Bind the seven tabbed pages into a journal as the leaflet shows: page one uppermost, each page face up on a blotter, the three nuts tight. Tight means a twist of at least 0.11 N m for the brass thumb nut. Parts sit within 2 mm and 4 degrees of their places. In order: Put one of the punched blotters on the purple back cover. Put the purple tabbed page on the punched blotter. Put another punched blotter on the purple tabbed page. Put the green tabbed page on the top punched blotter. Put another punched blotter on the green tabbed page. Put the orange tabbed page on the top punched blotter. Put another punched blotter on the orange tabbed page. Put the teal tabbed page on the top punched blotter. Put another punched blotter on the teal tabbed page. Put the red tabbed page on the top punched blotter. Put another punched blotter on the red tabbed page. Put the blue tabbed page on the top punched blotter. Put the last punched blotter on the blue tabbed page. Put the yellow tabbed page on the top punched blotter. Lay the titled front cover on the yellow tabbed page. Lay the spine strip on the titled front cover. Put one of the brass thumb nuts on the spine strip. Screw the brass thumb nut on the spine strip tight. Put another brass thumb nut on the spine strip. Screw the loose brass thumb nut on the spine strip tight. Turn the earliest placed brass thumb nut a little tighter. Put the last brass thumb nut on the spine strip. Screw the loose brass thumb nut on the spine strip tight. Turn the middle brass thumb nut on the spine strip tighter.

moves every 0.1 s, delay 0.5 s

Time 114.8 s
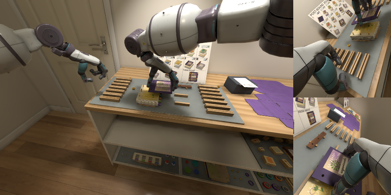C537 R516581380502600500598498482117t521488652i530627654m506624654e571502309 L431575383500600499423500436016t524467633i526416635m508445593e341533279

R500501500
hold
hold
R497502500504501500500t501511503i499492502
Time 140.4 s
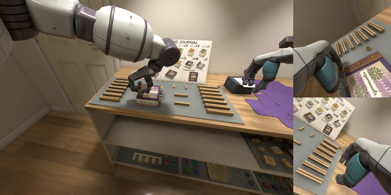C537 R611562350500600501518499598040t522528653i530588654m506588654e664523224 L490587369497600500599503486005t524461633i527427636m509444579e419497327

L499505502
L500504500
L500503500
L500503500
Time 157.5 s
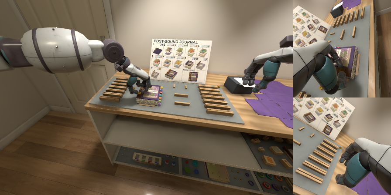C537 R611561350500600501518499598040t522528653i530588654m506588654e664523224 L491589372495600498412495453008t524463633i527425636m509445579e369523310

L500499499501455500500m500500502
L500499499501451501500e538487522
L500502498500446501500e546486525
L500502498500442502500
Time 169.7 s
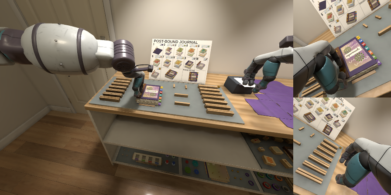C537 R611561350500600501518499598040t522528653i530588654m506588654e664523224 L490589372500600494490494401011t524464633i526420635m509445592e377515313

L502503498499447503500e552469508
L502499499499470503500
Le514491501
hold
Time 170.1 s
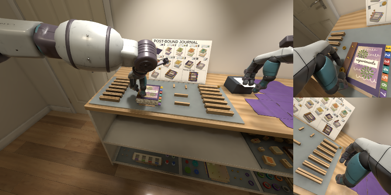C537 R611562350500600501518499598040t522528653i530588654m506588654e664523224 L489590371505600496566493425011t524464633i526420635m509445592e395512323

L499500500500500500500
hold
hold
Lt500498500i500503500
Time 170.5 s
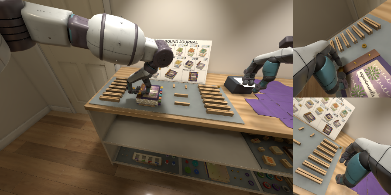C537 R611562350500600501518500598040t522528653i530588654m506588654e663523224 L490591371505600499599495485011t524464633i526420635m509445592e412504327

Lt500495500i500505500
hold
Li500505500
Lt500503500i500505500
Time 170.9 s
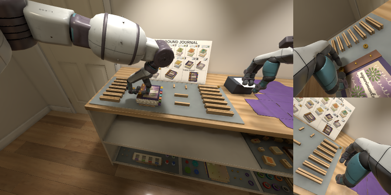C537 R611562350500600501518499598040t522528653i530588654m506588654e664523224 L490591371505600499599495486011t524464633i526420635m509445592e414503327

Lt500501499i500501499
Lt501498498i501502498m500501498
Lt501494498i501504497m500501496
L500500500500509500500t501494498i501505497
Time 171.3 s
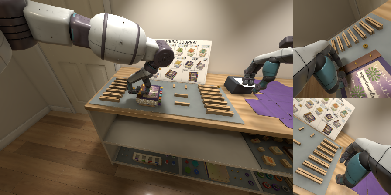C537 R611562350500600501518499598040t522528653i530588654m506588654e664523224 L490591371505600499599495486006t524461633i526424635m509445592e414503327

L499500502500532500500t501494499i501507498m500500496e483495493
L499500503500552500500m500500496e468493487
L499500503501560500500m500500496e458496483
L500501503501561500500t501494498i501507497m500500496e450501480
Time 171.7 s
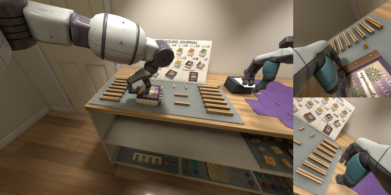C537 R611562350500600501518499598040t522528653i530588654m506588654e664523224 L490591371505600499599495486006t524462633i527426635m509445592e414503327

L501501503500560499500m500500496
L501501503500558499500e446512476
L501501502500553499500m500500497
L502501502500549499500e461513480
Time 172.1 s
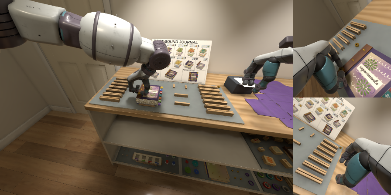C537 R611562350500600501518499598040t522528653i530588654m506588654e664523224 L489591371504600496585495448004t524460633i527427635m509446587e407501325

L502501502500544498500m500499498
L501501502500539498500
L501501501499535498500e483511491
L502501501499534499500
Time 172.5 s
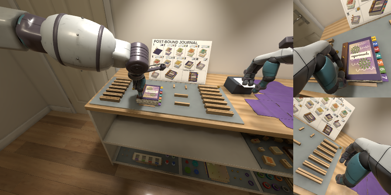C537 R611562350500600501518499598040t522528653i530588654m506588654e664523224 L490591372499600494515495401004t523461633i527427635m509446582e387504316

L502501501499534499500
L502501500499533499500e493529503
L501501500499533499500e495542507
L501501500499534499500
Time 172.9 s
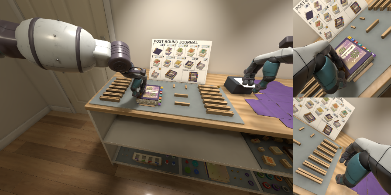C537 R611562350500600501518499598040t522528653i530588654m506588654e664523224 L490591373496600497452495413004t524461633i527428635m509445580e374509310

L501501500499536500500
L501501499498537500500
L502501499498533500500
L501501499498520500500
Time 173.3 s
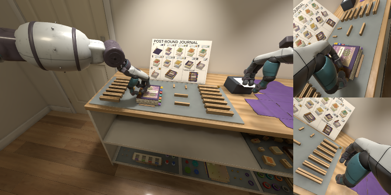C537 R611561350500600501518499598040t522528653i530588654m506588654e664523224 L490590373495600499416495446004t524461633i527428635m509445580e370515309

hold
hold
Li501505497m500499499
L500499500499497500500t500497499i500502499
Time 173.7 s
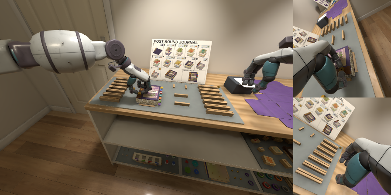C537 R611562350500600501518499598040t522528653i530588654m506588654e664523224 L491590373495600502400495495004t524461633i527428635m509445580e372528313

L500498500500484500500t501500500i500499500m500501500e492489493
L499497500500470500500t500501500m500501501
L499496500500463500500
L499497500501463499500t500502500i500499500e488481487
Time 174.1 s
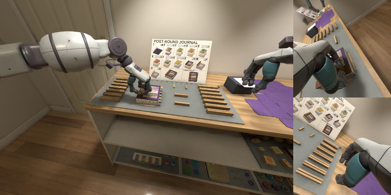C537 R611562350500600501518499598040t522528653i530588654m506588654e664523224 L491590373495600502401495513004t524461633i527428635m509445580e375531316

L499499500501464499500t500503500i499496500m500500502
L499500500501465499500t500504500i499493500m500501507
L499500500500464500500t500502500m500500507e498497498
L499500499500463500500m500500508e502506503
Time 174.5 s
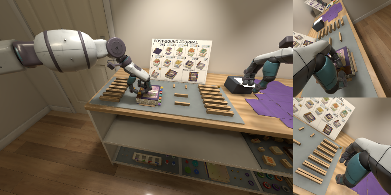C537 R611562350500600501518500598040t522528653i530588654m506588654e664523224 L491590373495600500401495491004t524461633i527427635m509445579e372527313

L499500499501462500500t500499500m500500507
L499499500501461500500
L500499500501457501500e522492515
L500500499501454501500e531487519
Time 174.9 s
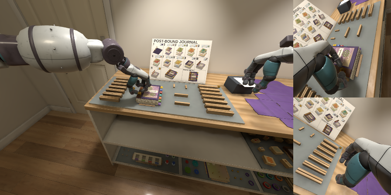C537 R611561350500600501518499598040t522528653i530588654m506588654e664523224 L490589373496600497419495442009t524464633i526423635m509446582e369519309

L500500498500450501500
L500501498500446501500e547489526
L500503498500442502500
L501502499500439502500e556496527
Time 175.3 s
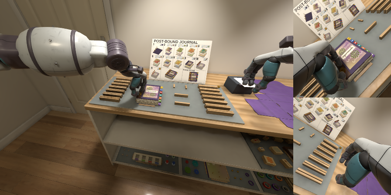C537 R611561350500600501518499598040t522528653i530588654m506588654e664523224 L490589372498600495460495408011t524464633i526420635m509446592e371521311

L501504498499438502500e558486522
L502504497499439502500e561466514
L502501498499450503500e551464507
L501498499499473502500
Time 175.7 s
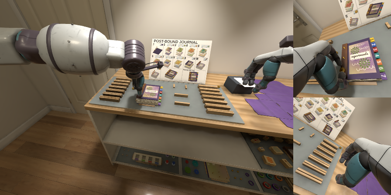C537 R611561350500600501518499598040t522528653i530588654m506588654e664523224 L489589372503600494530494405011t524464633i526420635m509446592e384517319

L500499499499491501500
hold
hold
Lt500498500i500503500
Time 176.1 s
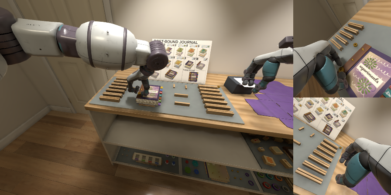C537 R611562350500600501518500598040t522528653i530588654m506588654e664523224 L490591371506600498593493463011t524464633i526420635m509446592e406510327

Lt500496500i501505500
Lt500496500
Lt500497500i501505500
Lt500502500i500505500
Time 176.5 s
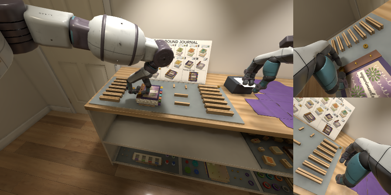C537 R611561350500600501518499598040t522528653i530588654m506588654e664523224 L490591371505600499599495487011t524464633i526420635m509446592e413506328

Lt500502500i500501500
Lt500498498i500502498m500500499
Lt501495498i501504497m500500496
L500500501500511500500t501494497i501505497e496494497
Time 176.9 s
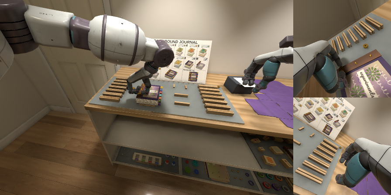C537 R611561350500600501518499598040t522528653i530588654m506588654e664523224 L490591371505600499599495486006t524461633i527424635m509446592e413506328

L500500502500535500500t501495498m500500496
L500499503500554500500t501494499i501506498m500500496e466492486
L499500503501560500500i501507498m500500496
L500500503501561500500m500500496e450500479
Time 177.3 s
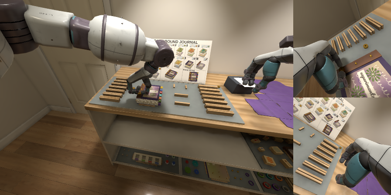C537 R611561350500600501518499598040t522528653i530588654m506588654e664523224 L490591371505600499599495487005t524461633i527426635m509446592e413506328

L500501503501560499500t501494498m500500496
L501501503500557499500m500500496e448511476
L501501502500552499500
L501501502500549499500t501493497m500499497e462514480
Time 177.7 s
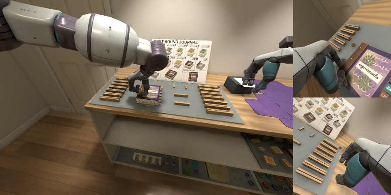C537 R611562350500600501518499598040t522528653i530588654m506588654e664523224 L490591372503600496577495437004t524460632i527426635m509446586e406503325

L501501502500544498500
L501501502500539498500e477511487
L501501502500535498500
L501501501499534499500
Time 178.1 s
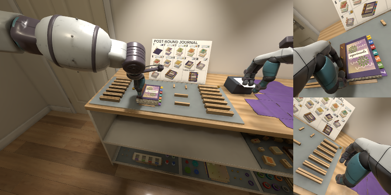C537 R611561350500600501518499598040t522528653i530588654m506588654e664523224 L490591372498600495504495400004t524460633i527427635m509446581e386505316

L501501501499534499500
L501501501499533499500e495521502
L501501501499532499500e496536506
L501501500499534499500e501540509
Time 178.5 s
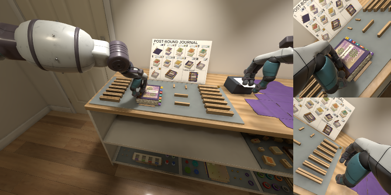C537 R611561350500600501518499598040t522528653i530588654m506588654e664523224 L490591373495600497445495417004t524461633i527427635m509445579e374510310

L501501500499536500500
L501501500498538500500
L502501499498532500500
L501501500498518500500
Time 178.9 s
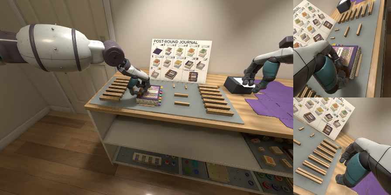C537 R611562350500600501518499598040t522528653i530588654m506588654e664523224 L490590373494600499412495452004t524461633i527427635m509445579e370516309

L501501500499506500500
hold
hold
L500500500t500496498i500504498
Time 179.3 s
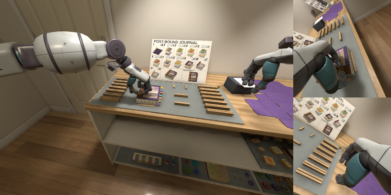C537 R611562350500600501518499598040t522528653i530588654m506588654e664523224 L491591373495600502400495503004t524460633i527427635m509445579e372529313

L500499500499497500500t500499500i500501500
L500498500499484500500t500501500i500499500e493490494
L499497501500470500500
L499496500500463500500t500501500i500498500
L499497500501463499500t500502500i500497500m500500501e488481487
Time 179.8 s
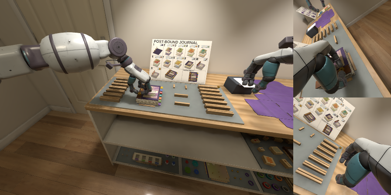C537 R611562350500600501518499598040t522528653i530588654m506588654e664523224 L491591373495600502401495513004t524460633i527427635m509445579e375532316

L499498500501464499500t500504500i499494500m500501507
L499499500501465499500t500503500m500500507
L499500499500464500500t500501500m500500507
L499500499500463500500m499500507
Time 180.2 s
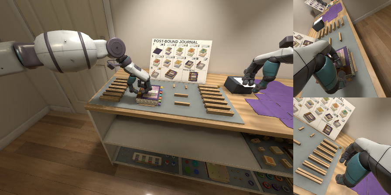C537 R611562350500600501518500598040t522528653i530588654m506588654e664523224 L491590373495600500401495491005t524461633i527427635m509445579e372528313

L500499500501463500500m499500506
L500500500501462500500m500500505
L499500499501459501500e520490513
L499500499501455501500
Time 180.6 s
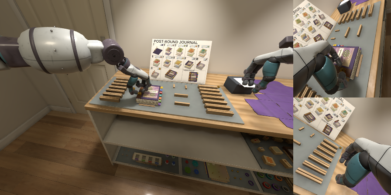C537 R611562350500600501518499598040t522528653i530588654m506588654e664523224 L490589373496600497419495442010t524464633i526421635m509446584e369521309

L500500499500451501500e538487522
L500502498500446501500e546486525
L500502498500442502500
L501502498500439502500e555497527
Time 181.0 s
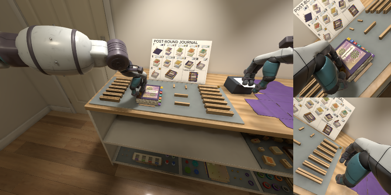C537 R611562350500600501518499598040t522528653i530588654m506588654e664523224 L490589372498600495460495409011t524464633i526420635m508446592e371519311

L501504497499439502500e557488522
L502504497499439502500e560472515
L502501498499447502500e551469508
L501499499499470502500
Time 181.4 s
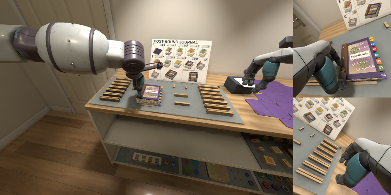C537 R611562350500600501518499598040t522528653i530588654m506588654e664523224 L489590372503600494528494404011t524464633i526420635m509446593e385514318

L500499500499490502500
hold
hold
Lt500498500i500503500
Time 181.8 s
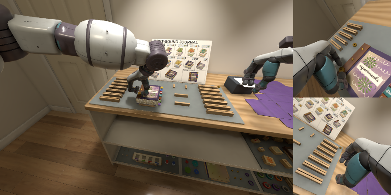C537 R611562350500600501518499598040t522528653i530588654m506588654e664523224 L490591371506600498592493461011t524464633i526420635m509446593e406509327

Lt500495500i501505500
Li501505500
Li501505500
Lt500502500i500501500
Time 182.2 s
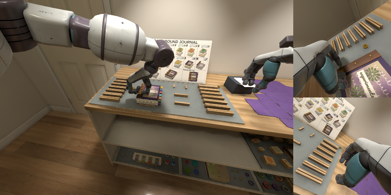C537 R611561350500600501518499598040t522528653i530588654m506588654e664523224 L490591371505600499599495486011t524464633i526420635m509446593e413504328

Lt500500499i500502499m500500499
Lt501496498i501504497m500501496
Lt501494498i501506497
L500500500500509500500m500500496
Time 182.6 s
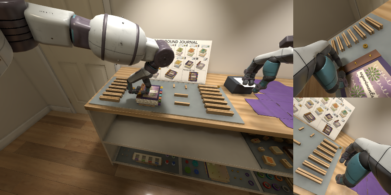C537 R611561350500600501518499598040t522528653i530588654m506588654e664523224 L490591371505600499599495486005t524460633i527424636m509446593e413504328

L499500501500532500500t500494498i501507498m500500496e482492492
L499500502500552500500m500500496
L499500503500561500500m500500496e455495482
L500500503500561500500t501494498i501507497m500500496
L501500503501560499500m500500496e447506477
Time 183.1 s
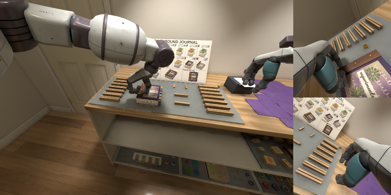C537 R611561350500600501518499598040t522528653i530588654m506588654e664523224 L490591371505600499599495485003t525460632i527426635m509446589e413504328

L501501503501558499500
L501500502500554499500m500499497e452514477
L501500502500549498500
L501501502500544498500e467513482
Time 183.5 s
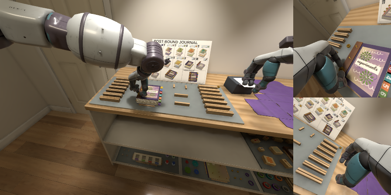C537 R611562350500600501518499598040t522528653i530588654m506588654e664523224 L489591372502600495563495423003t524460633i527427636m509446584e402502323

L501501502500540498500
L501501502500536499500
L501501501500535499500e488510494
L501500501499534499500
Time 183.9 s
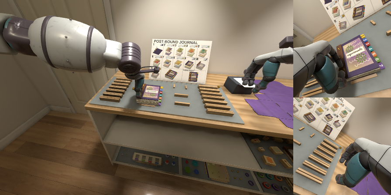C537 R611562350500600501518499598040t522528653i530588654m506588654e664523224 L490591372497600495488494401004t523460633i527427636m509445580e382506314

L501500501499534499500e493531503
L501500501499534499500e495543507
L500501500499535499500
L501501500499537499500
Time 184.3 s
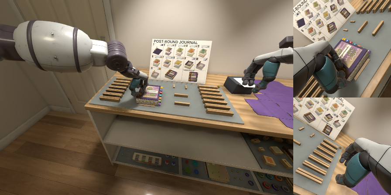C537 R611562350500600501518499598040t522528653i530588654m506588654e664523224 L490591373495600497436495423004t524460633i527427635m509445579e372511309

L502501499499538500500
L502501499499533500500
L501501500499518500500
L501501500499506500500
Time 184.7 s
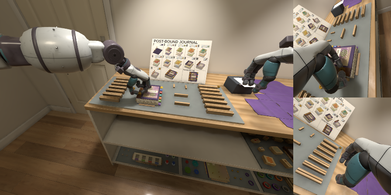C537 R611561350500600501518499598040t522528653i530588654m506588654e664523224 L490590373494600500407495463004t524460633i527427635m509445579e370521310

hold
hold
L500500500t501496498i501503498
L500499500499497500500t500499500i500501500
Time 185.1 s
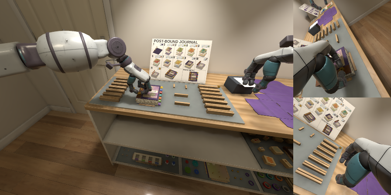C537 R611561350500600501518499598040t522528653i530588654m506588654e664523224 L491590372495600502401495511004t524460633i527427635m509445579e374530314

L500498500499484500500t500501500i500499500e492490493
L499496500500470500500
L499496500501463500500t500501500i500498500
L499498500501463499500t500503500i499495500m500501504e488481487
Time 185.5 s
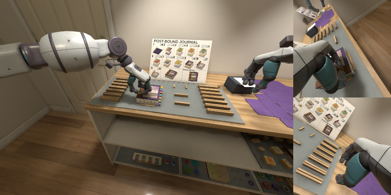C537 R611561350500600501518499598040t522528653i530588654m506588654e664523224 L491590372495600502401495513004t524460633i527427635m509445579e375531315

L499499500501464499500t500504500i499494500m500500507
L499499500501465499500t500502500i499495500m500500507
L499499500501464499500m500500508e498499498
L499500500501463500500m500500507e501508503
